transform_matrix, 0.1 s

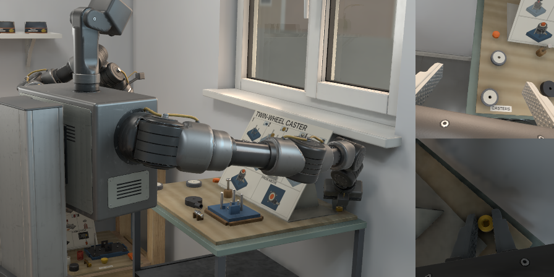R 812 -236 32, 54 44 -72, 63 -78 0, 21. L 532 367 241, 62 -24 -74, -36 -93 0, 110. Base. Camera -767 -1285 631, 68 71 -21, 73 -69 2
right matrix: 0.561 0.630 0.537 0.812 0.455 -0.777 0.435 -0.236 0.691 0.000 -0.722 0.032; gripper: 0.021
left matrix: 0.692 -0.363 0.624 0.532 -0.270 -0.932 -0.243 0.367 0.670 0.000 -0.742 0.241; gripper: 0.110
base: 0.000 0.000 0.000

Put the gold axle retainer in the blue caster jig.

right matrix: 0.561 0.630 0.538 0.783 0.453 -0.777 0.438 -0.259 0.693 -0.002 -0.721 0.039; gripper: 0.010
left matrix: 0.691 -0.363 0.625 0.531 -0.271 -0.932 -0.243 0.366 0.670 -0.001 -0.742 0.242
